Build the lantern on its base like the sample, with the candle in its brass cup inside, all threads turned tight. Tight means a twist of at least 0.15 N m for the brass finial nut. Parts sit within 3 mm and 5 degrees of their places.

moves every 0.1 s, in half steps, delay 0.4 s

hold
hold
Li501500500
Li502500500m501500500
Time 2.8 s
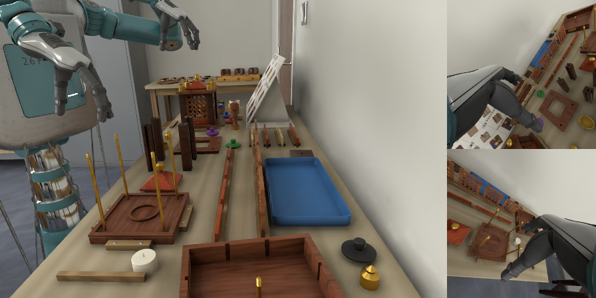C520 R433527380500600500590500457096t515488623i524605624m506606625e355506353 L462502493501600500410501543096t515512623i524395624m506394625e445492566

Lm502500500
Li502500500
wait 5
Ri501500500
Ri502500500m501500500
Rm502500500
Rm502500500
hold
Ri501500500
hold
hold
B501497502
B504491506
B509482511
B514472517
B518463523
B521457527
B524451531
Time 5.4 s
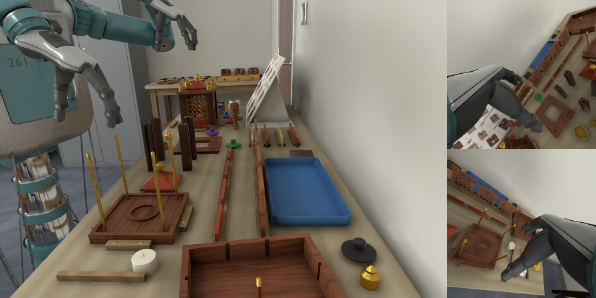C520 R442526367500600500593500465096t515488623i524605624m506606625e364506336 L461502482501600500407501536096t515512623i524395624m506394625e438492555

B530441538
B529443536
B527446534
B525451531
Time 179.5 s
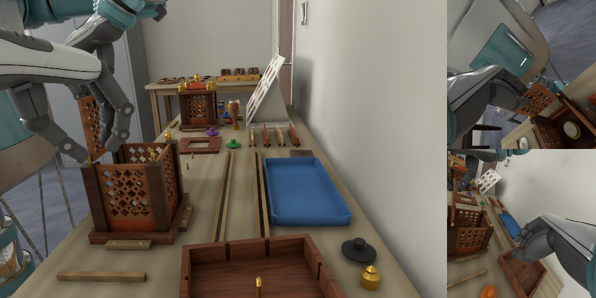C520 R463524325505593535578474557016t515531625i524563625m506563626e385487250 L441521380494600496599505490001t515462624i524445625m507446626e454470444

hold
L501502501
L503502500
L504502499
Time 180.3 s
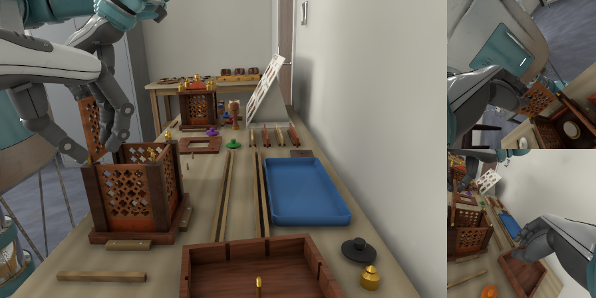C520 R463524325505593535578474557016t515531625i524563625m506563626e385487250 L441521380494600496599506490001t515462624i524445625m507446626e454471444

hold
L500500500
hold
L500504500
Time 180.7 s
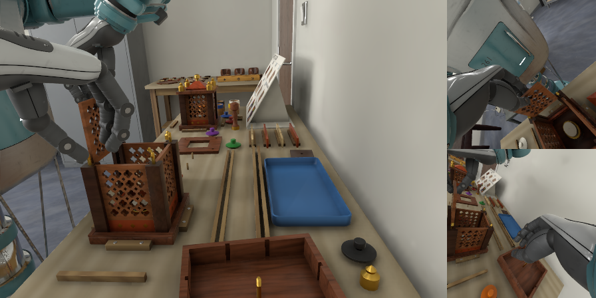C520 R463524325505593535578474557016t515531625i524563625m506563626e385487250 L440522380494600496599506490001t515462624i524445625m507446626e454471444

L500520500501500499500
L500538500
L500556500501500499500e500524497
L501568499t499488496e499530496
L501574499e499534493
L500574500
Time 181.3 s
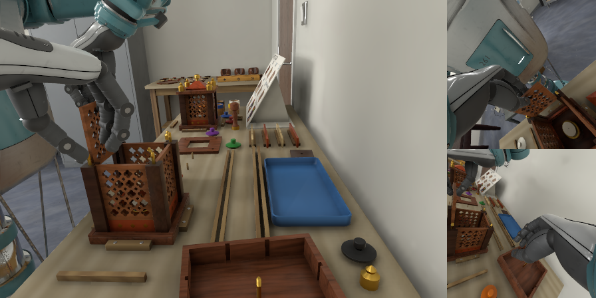C520 R463524325505593535578474557016t515531625i524563625m506563626e385487250 L440525380495600496599505490001t515462624i524445625m507446626e454472444

L500564500
L500550500
L500530500
L500514500
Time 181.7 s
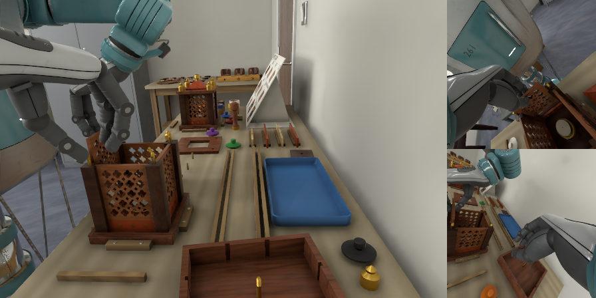C520 R463525325505593535578474557016t515531625i524563625m506563626e385487250 L441539380495600497599505490001t515462624i524445625m507446626e454478442

hold
hold
L500500500
hold
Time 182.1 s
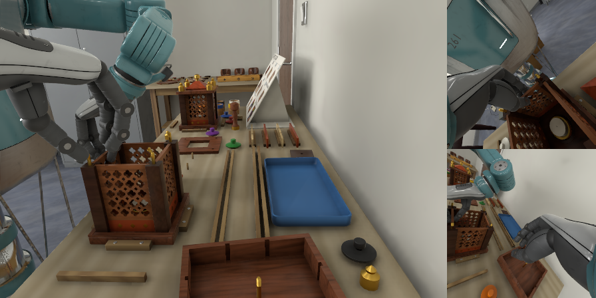C520 R463524325505593535578474557016t515531625i524563625m506563626e385487250 L441548380495600497599505490001t515462624i524445625m507446626e453485441

hold
Lt500494498i499503499m499504498
L500498500t500499500i500500501m500501500
Lt500501500i500499500m500499500
L500498500t500502500i500498500m500498500
L500498500i500497499m500498499
L500494500t500503500m500497500
L500478500t500508500i500492500m500491500
L501462501500498500500t500513500i500487500m500486500e503474506
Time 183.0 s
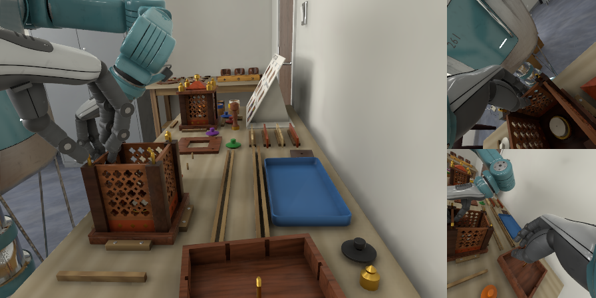C520 R463524325505593535578474557016t515531625i524563625m506563626e385487250 L441548380495600497599505490004t515463625i524444626m507444626e453485441

L503452509501492499500t500517500i500483500m500483499
L504450521501482499500t500519500i500482500m500482499
L507464547500464500500t500519500i500482500m500482500
L511480568500446500500t500513500e486484617
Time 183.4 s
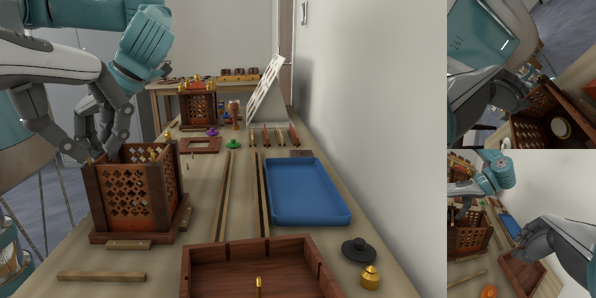C520 R463524325505593535578474557016t515531625i524563625m506563626e385487250 L441545380495600497599505490015t515468624i524438625m507438626e453484442

L512492581500434500500e473488630
L512498584501430501500e459490632
L513506585501430501500e446494628
L513514585501430501500
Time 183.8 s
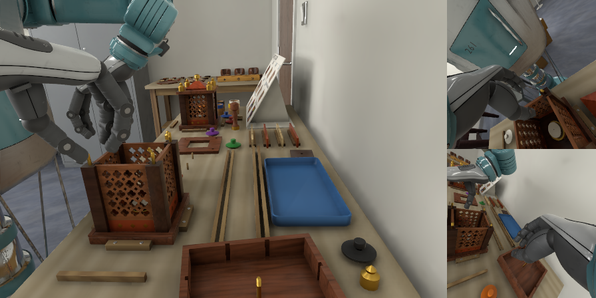C520 R463525325505593535578474557016t515531625i524563625m506563626e385487250 L442536386497600496600504509059t515490625i524417625m507416625e454478451

L513522585503430500500
L512530584503432500500
L513536582501432501500
L515536584501430501500e410504577
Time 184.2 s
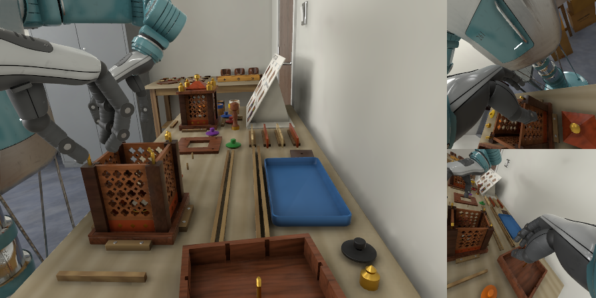C520 R463525325505593535578474557016t515531625i524563625m506563626e385487250 L445537404499600496583504556067t515494625i524413625m507413626e446476478

L513538585501430501500e407500568
L512536584501432499500
L513538582503432500500
L515536584501432501500
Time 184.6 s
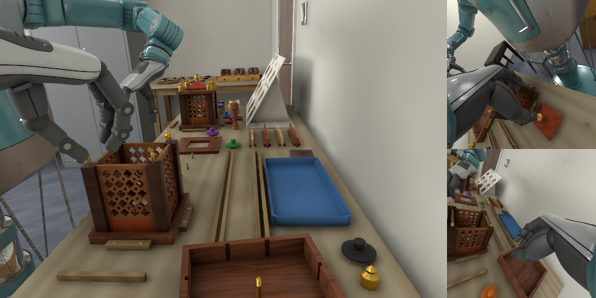C520 R463524325505593535578474557016t515531625i524563625m506563626e385487250 L447543421500600496546503589067t515494625i524413625m507413626e429478500

L515538584501430501500
L513536585503430500500
L512536584501430501500
L513536582501432501500
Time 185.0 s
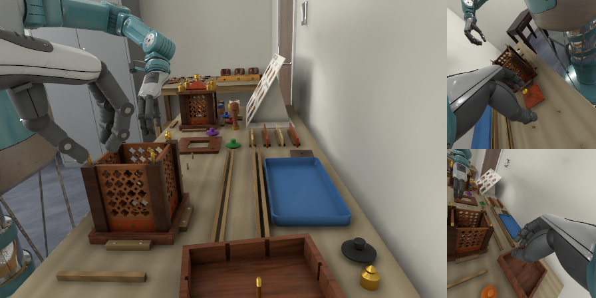C520 R463524325505593535578474557016t515531625i524563625m506563626e385487250 L450551438501600498497502600067t515494625i524413625m507413626e410478512

L515538584501432501500
L515538584501430501500
L513538585501430501500
L515536584500430500500
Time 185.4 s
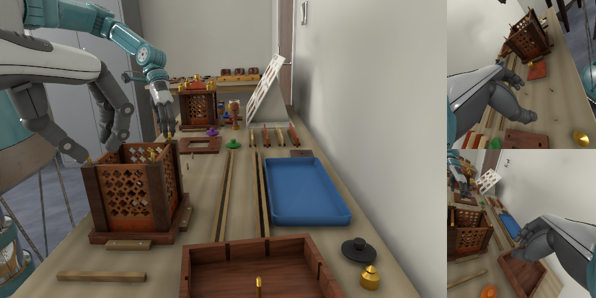C520 R463524325505593535578474557016t515531625i524563625m506563626e385487250 L453558456501600499449501586067t515494625i524413625m507413626e394478517

L515534581500432500500
L513532577500436500500
L511524560500450500500
L507516541500466500500
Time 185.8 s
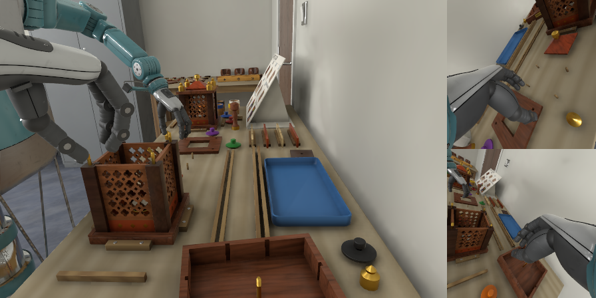C520 R463524325505593535578474557016t515531625i524563625m506563626e385487250 L456566473500600499414500551067t515494625i524413625m507412626e386477519

L505508523500480500500
L503504511
hold
L500500500500498500500
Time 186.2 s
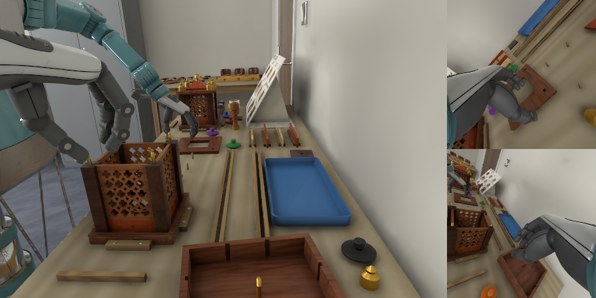C520 R463524325505593535578474557016t515531625i524563625m506563626e385487250 L458572487500600499401500514067t515494625i524413625m507412626e385478519

hold
hold
L501512499503502500500t500498500i500503500m499503500
L501524499t500496500i500506500m499505500
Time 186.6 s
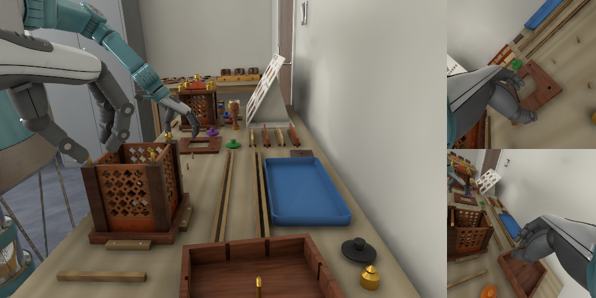C520 R463524325505593535578474557016t515531625i524563625m506563626e385487250 L459573489500600499400500508067t515494625i524413625m507413626e386478519

L501530499501500499500t500496500
L500526500501498499500t500496500i500504500m500505500
L499518499t500496500
Lt500496500
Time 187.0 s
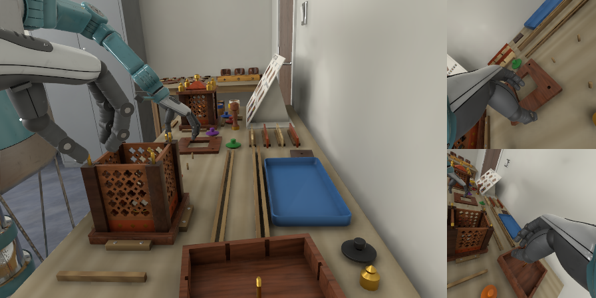C520 R463524325505593535578474557016t515531625i524563625m506563626e385487250 L459575489500600500400500508065t515494625i524414625m506414626e386478519

L500502500i499503500m500502499
Lt500499500i500501500m500500499
Lt500499500
Li500499500m500499500
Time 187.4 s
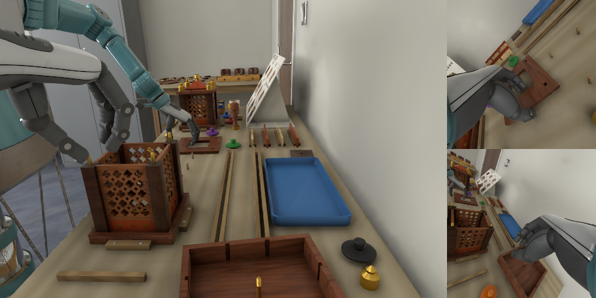C520 R463524325505593535578474557016t515531625i524563625m506563626e385487250 L459579489500600500400500507055t515489625i524419625m506419626e390480518

hold
L500502500
L500504500
L500506500
L500506500
L500506500
hold
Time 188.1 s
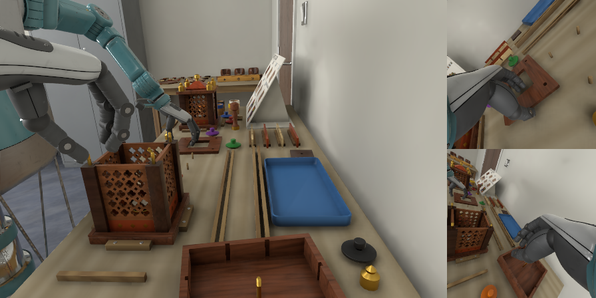C520 R463524325505593535578474557016t515531625i524563625m506563626e385487250 L459579489500600500400500507052t515487625i524420625m506419625e391480518

L500500500
hold
hold
hold
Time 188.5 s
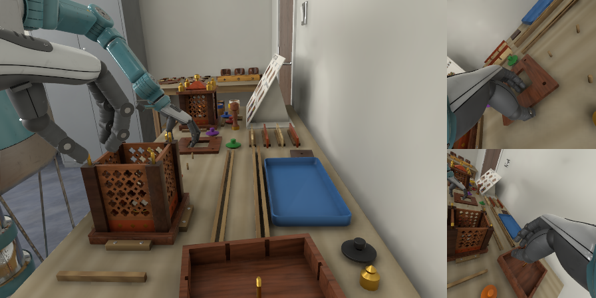C520 R463524325505593535578474557016t515531625i524563625m506563626e385487250 L459580489500600500400500507052t515487625i524420625m506419625e391480518

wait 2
Lt500494500i500506500m500505500
L501500499t500489500i500511500m500511500
Lt500488500i500512500m500511500
L501500499t500496500i500504500m500504500
Lt501493498m500500499
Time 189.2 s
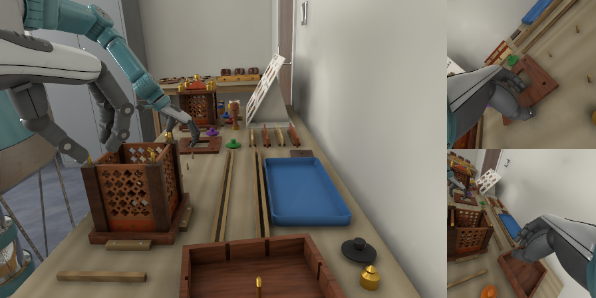C520 R463524325505593535578474557016t515531625i524563625m506563626e385487250 L459580489500600500400500507052t515487625i524420625m506420625e391480518

Lt502484496i499504498m500503498
Lt502478494i499509497m500507497
Lt502481495m500508497
L500496500t502479495i499513498m500512497
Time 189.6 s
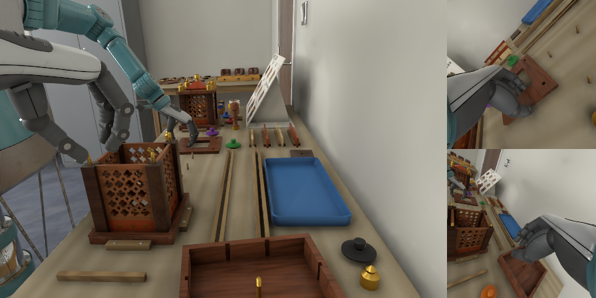C520 R463524325505593535578474557016t515531625i524563625m506563626e385487250 L459580489500600500400500507038t514481625i524428626m506428625e391480518

L500490500
L500472500
L500458500m499511497
L500450500
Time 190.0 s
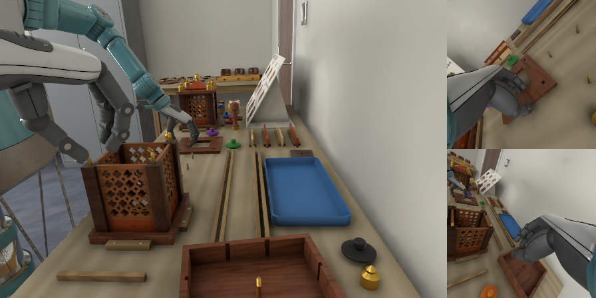C520 R463524325505593535578474557016t515531625i524563625m506563626e385487250 L459580489500600500400500507035t515477624i524428625m506427624e391480518

L500452500
L500466500
L500484500
L501494499
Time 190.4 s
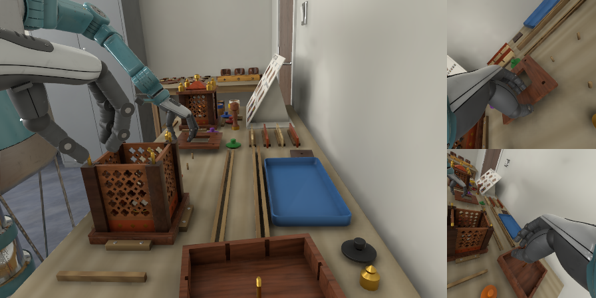C520 R463524325505593535578474557016t515531625i524563625m506563626e385487250 L459574489500600500400500507035t515478624i524429625m507428625e388479518

hold
hold
hold
L507490487499506499500
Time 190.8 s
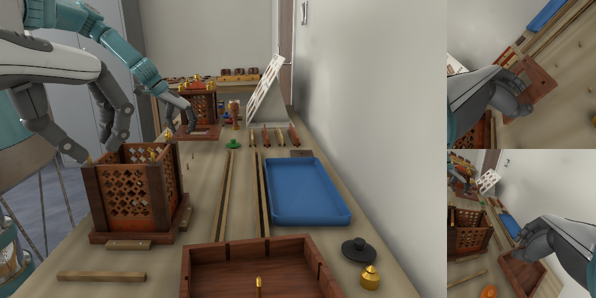C520 R463524325505593535578474557016t515531625i524563625m506563626e385487250 L459568489500600500400500507035t515478624i524429625m506428625e383477519

L516480470499514499500
L528466445500526500500
L535454427500534500500
L536446414500540497500
L534444408500542497500
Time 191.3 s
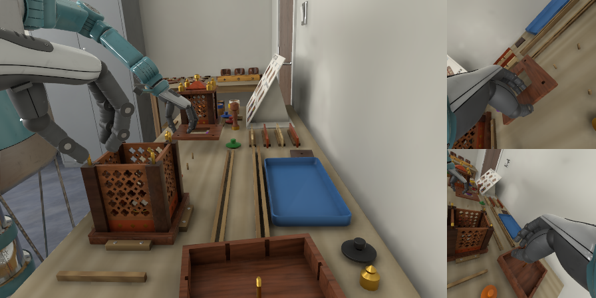C520 R463524325505593535578474557016t515531625i524563625m506563626e385487250 L460567487500600500400500510035t515478624i524429626m506428625e383477519

L528442408499542499500
L524442407499542499500
L518442407499544499500
L514440408499544499500e558492482
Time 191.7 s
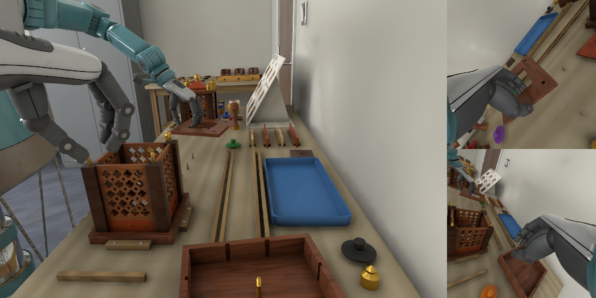C520 R463524325505593535578474557016t515531625i524563625m506563626e385487250 L467558472501600500406501534035t515478624i524429626m506428625e389478518

L508440408499544499500e562482478
L501442407499544499500e564482474
L494446405499546499500e561490471
L488450402499546499500e565492464
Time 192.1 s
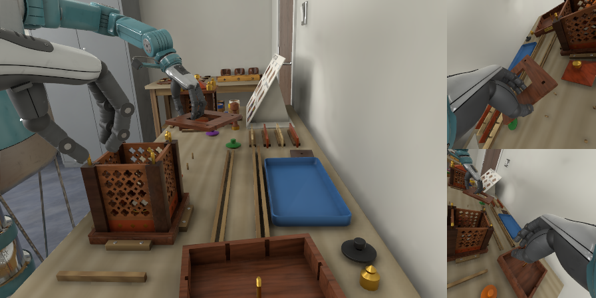C520 R463524325505593535578474557016t515531625i524563625m506563626e385487250 L471546452501600499421502561035t515478624i524429626m506428625e400478516

L480464399499548499500t501478495e568492458
L474476396499550499500e570494454
L466486396497548500500e570494446
L460490399497548500500
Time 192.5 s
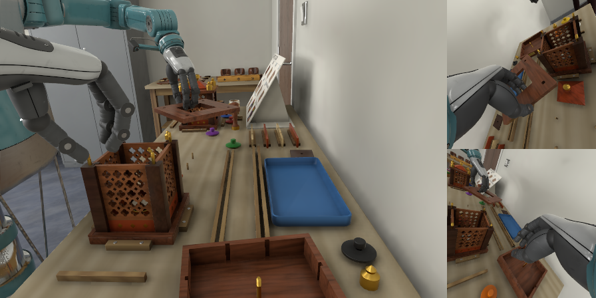C520 R463524325505593535578474557016t515531625i524563625m506563626e385487250 L471534433502600499444502583035t515478624i524429626m506428625e413475511

L453492403499548499500
L452496408499544499500
L460506427497534500500
L471518453499522501500
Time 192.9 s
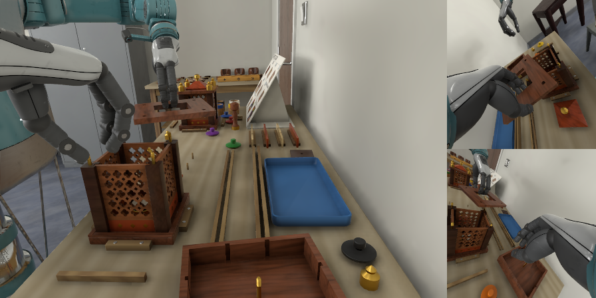C520 R463525325505593535578474557016t515531625i524563625m506563626e385487250 L465529411502600498476503597035t514478624i524429626m506428625e427473501

L485530479499510501500e514510480
L496534493
L500526500
L500512500
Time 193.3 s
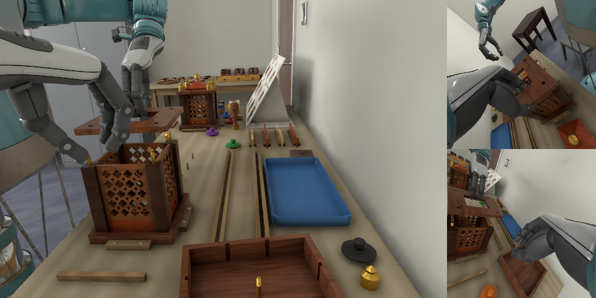C520 R463525325505593535578474557016t515531625i524563625m506563626e385487250 L456530394501600497505503600035t514478624i524429626m506428625e439474489

hold
hold
hold
L501502501
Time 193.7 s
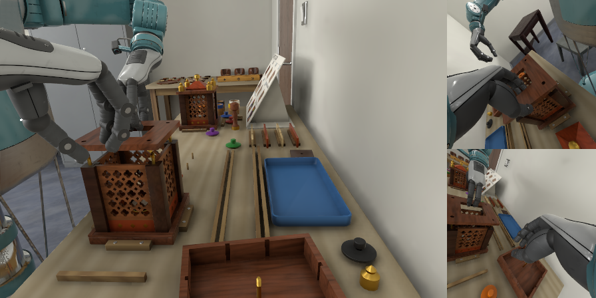C520 R463524325505593535578474557016t515531625i524563625m506563626e385487250 L455536392501600497507503600035t514478624i524429626m506428625e441477486

L501506501499498499500
L499508501
L499508501500498500500
L500510500
L501510499
L500510500
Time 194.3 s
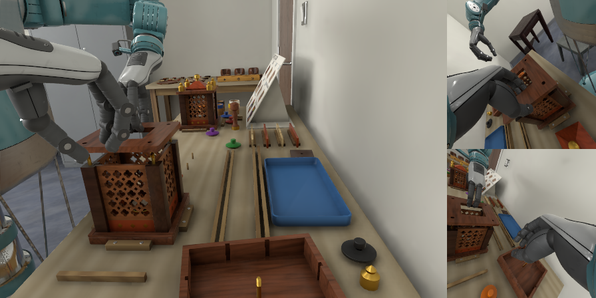C520 R463524325505593535578474557016t515531625i524563625m506563626e385487250 L455536393501600496507503600035t514478624i524429626m506428625e441477486

L500510500
L500510500
L500510500
L500510500
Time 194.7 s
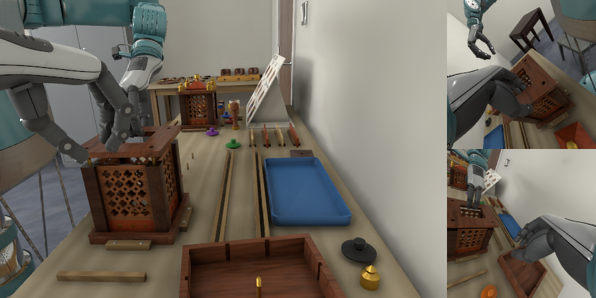C520 R463524325505593535578474557016t515531625i524563625m506563626e385487250 L455538393501600497506503600035t514478624i524429626m506428625e441478486

L500510500
L499510499
L499510499
L500508500
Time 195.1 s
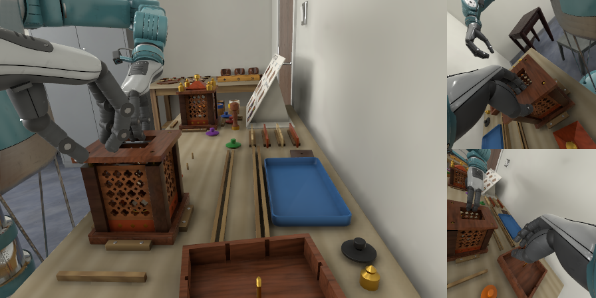C520 R463524325505593535578474557016t515531625i524563625m506563626e385487250 L455541393501600497506503600035t514478624i524429626m506428625e441479486

hold
L500500500
hold
L500500500
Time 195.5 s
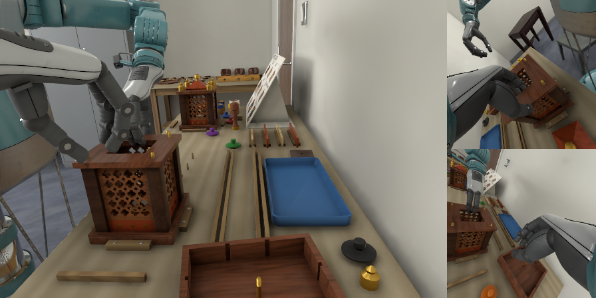C520 R463524325505593535578474557016t515531625i524563625m506563626e385487250 L455543393501600497506503600034t514478624i524429625m506428625e441481486

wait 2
Lt503479494i498512497m500511496
L500500500500500500500t502483496i499510498m500509497
Lt501493499i500504499m500503499
L500498500t500501500i500499500m500499500
hold
Lt500502500i500498500m500498500
L500498500t500502500i500498500m500498500
L500494500t500505500i500495500m500495500
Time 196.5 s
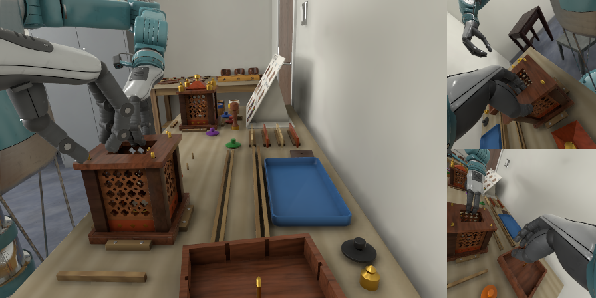C520 R463524325505593535578474557016t515531625i524563625m506563626e385487250 L455543393501600497506503600036t515479624i524428626m507427625e441480486

L500480500t500507500i500493500m500494500
L499464501t500505500
L497456508i500497500
L496458518500498500500t501501500
L488480548500496500500
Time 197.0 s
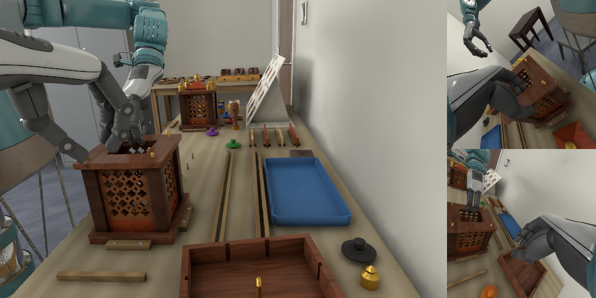C520 R463524325505593535578474557016t515531625i524563625m506563626e385487250 L455542393501600497506503600044t514483624i524424626m507423625e441480486

L481506575500494500500
L475530594501492501500
L472540600501490501500e419508571
L472546600501490501500e412506567
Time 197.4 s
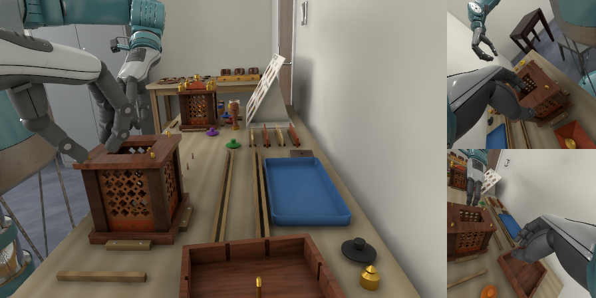C520 R463524325505593535578474557016t515531625i524563625m506563626e385487250 L454534395501600497505503600052t515487624i524420626m507420625e439477488

L473548599503492500500
L473550599501492501500
L473548599501492501500
L472548600501490501500
